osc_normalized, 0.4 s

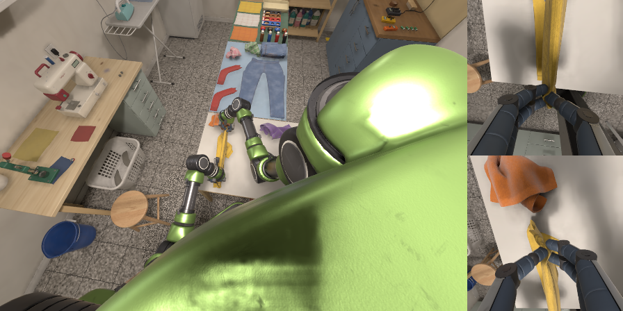R 564 -310 960, 4 5 -100, -68 -73 -6, 0, tips 0 -4 145, 12 9 147, -12 10 146. L 318 -85 958, 4 5 -100, -69 -72 -7, 0, tips 0 8 145, 12 -4 146, -12 -4 146. Base. Head -34 66. Camera 82 -35 1788, 33 -23 -91, -57 -82 0

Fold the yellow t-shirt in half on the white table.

[-0.079, -0.079, -0.096, 0.063, -0.062, -0.003, 1.00, 0.000, 0.000, 0.000, 0.000, 0.000, 0.000, 0.000, 0.000, 0.000, -0.079, -0.079, -0.096, 0.064, -0.060, 0.000, 1.00, 0.000, 0.000, 0.000, 0.000, 0.000, 0.000, 0.000, 0.000, 0.000, 0.000, 0.000, 0.000, 0.000, 0.000]
